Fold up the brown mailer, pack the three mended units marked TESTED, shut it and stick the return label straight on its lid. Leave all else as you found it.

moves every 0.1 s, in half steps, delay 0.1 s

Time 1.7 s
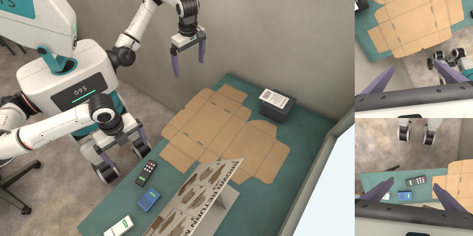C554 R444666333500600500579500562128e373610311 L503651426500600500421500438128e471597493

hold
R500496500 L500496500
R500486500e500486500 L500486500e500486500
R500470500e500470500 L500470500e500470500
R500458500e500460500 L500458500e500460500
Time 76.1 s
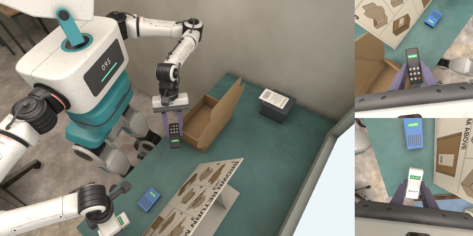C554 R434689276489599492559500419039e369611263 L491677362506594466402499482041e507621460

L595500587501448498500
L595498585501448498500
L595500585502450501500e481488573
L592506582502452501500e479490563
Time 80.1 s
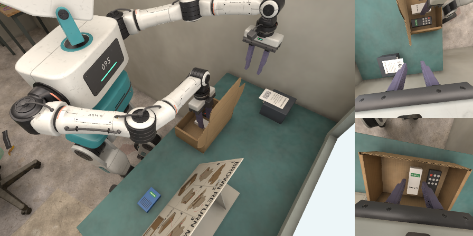C554 R519694385511599492562500578052e466618332 L571651419500600500422500563044e508599456

R464428464499522502500
R449458435499536502500
R437484411499550502500
R430500399499556502500
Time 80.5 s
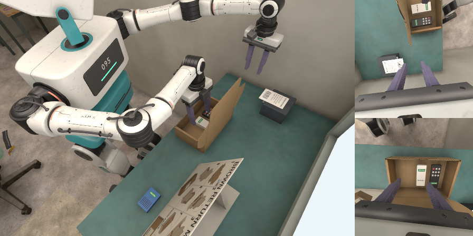C554 R512678378510599490574499567084e465609321 L571651419500600500422500563044e508599456

R426504396499558502500
R427506394499560502500
R427506394499560502500
R425506393499560502500
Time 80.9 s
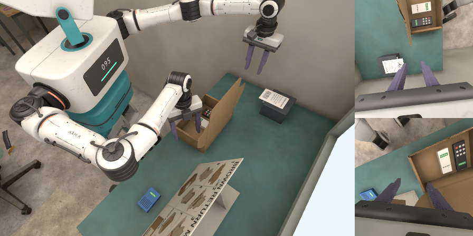C554 R495678352504599487597499523084e453609293 L571651419500600500422500563044e508599456

R425504393501558502500
R425504393501558502500
R425506393499560502500
R427506394499560504500
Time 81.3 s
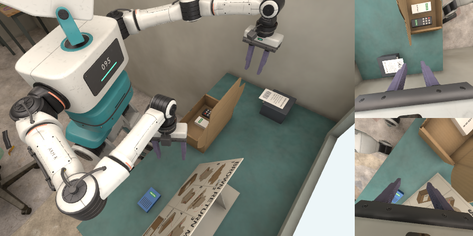C554 R480679331499599487599499485084e439610278 L571651419500600500422500563044e508599456

R428504396499558504500
R437502411499550502500
R449502428499540502500
R471502459498522501500
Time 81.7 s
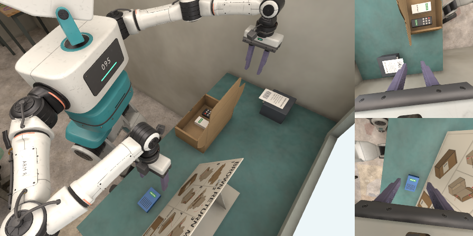C554 R465679309493599489583500445084e415611265 L571651419500600500422500563044e508599456

hold
hold
hold
R497522497500500500496e498498499
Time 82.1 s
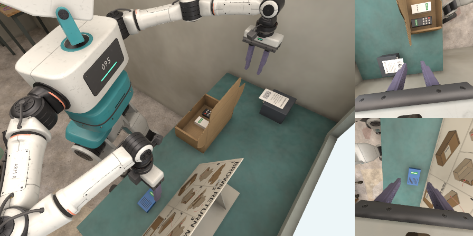C554 R462680304492599489578500437084e410611263 L571651419500600500422500563044e508599456

R493544494e490508497
R494558492
R492564492500502500500
R491564494
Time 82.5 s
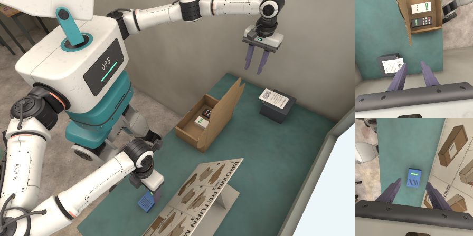C554 R461690303491599489577500437080e408615263 L571651419500600500422500563044e508599456

R493558494
R495548495
R497536497
R499520498
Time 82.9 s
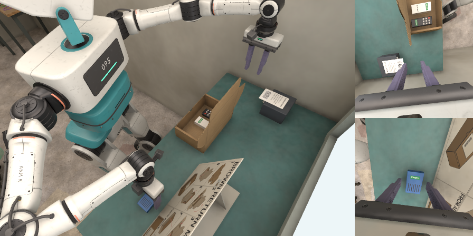C554 R459701301491599489577500436080e408618263 L571651419500600500422500563044e508599456

hold
hold
R501500502500500500460
R502500501500500500460
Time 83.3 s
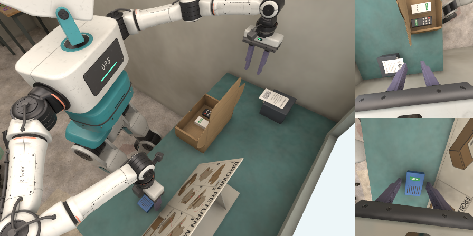C554 R459703301491599489577500436080e407619263 L571651419500600500422500563044e508599456

R500500500500500500460
hold
R500500500500500500460
R500500500500500500490
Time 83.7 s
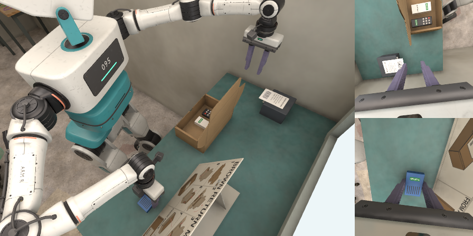C554 R459703301491599489577500436051e408619263 L571651419500600500422500563044e508599456

R500500500500500500490
R500500500500500500490
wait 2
R500498500
R500488500
R500472500
R500440500
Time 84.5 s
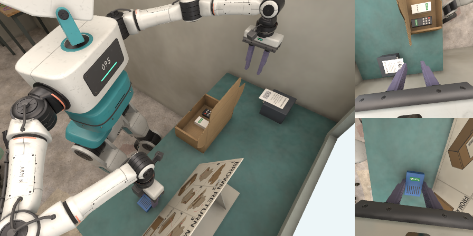C554 R459702301491599489577500436051e407619263 L571651419500600500422500563044e508599456

R500418500
R500442500
hold
R500500500
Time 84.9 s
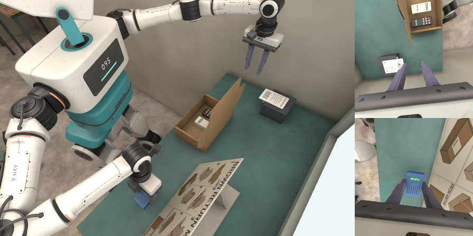C554 R459689301492599489577500436051e406614262 L571651419500600500422500563044e508599456

R500500500
R499494502
R504470507500496500500
R512446516500488500500e518476503
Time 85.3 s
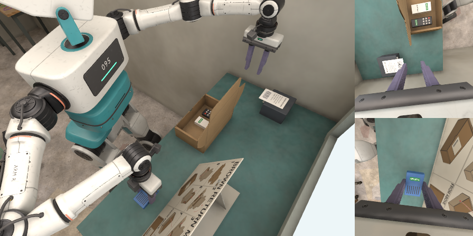C554 R459688301491599489577500436051e406614262 L571651419500600500422500563044e508599456

R529446541500474500500e549472511
R548460569500458500500
R563478589499444502500
R572492602500436500500
